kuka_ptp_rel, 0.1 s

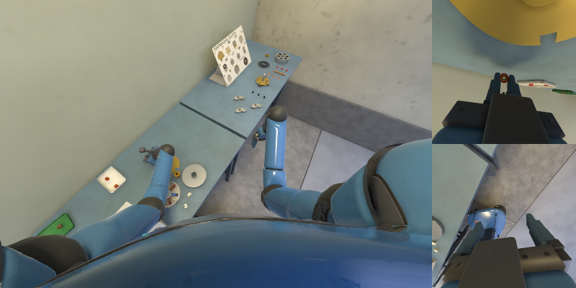R joints 15 11 104 0 -115 -15, 475 -324 179, 0 0 -100, 0 -100 0, 94. L joints -6 15 59 -51 -69 -87, 562 327 40, 26 70 -66, -94 34 0, 18. Torso joints 845. Base. Camera 97 -12 895, 50 -8 -86, -17 -99 0

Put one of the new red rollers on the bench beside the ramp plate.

R: PTP_REL {A1 -0.03, A2 0.04, A3 -0.08, A4 -0.01, A5 0.02, A6 0.02}
L: PTP_REL {A1 -1.98, A2 0.17, A3 -2.96, A4 -3.46, A5 0.24, A6 3.75}
L: GRIP(8.7)
